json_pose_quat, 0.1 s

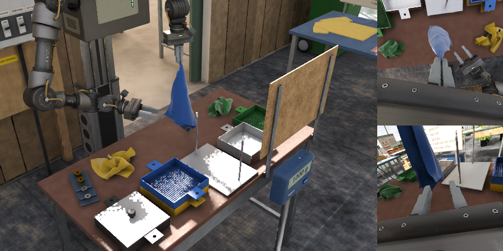R 400 -54 150, 82 55 -13, 56 -83 0, 37. L 459 40 390, 6 -2 -100, -34 -94 0, 2. Base. Camera 1512 -998 1049, -58 60 -55, 72 70 1
{"right": {"position": [0.400, -0.054, 0.150], "rotation": [0.193, -0.721, -0.219, -0.629], "gripper": 0.037}, "left": {"position": [0.459, 0.040, 0.390], "rotation": [0.004, 0.984, -0.174, 0.033], "gripper": 0.002}, "base": [0.000, 0.000, 0.000]}

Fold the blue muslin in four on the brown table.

{"right": {"position": [0.419, -0.051, 0.150], "rotation": [0.201, -0.720, -0.234, -0.621], "gripper": 0.034}, "left": {"position": [0.458, 0.041, 0.390], "rotation": [0.005, 0.984, -0.174, 0.033], "gripper": 0.000}}
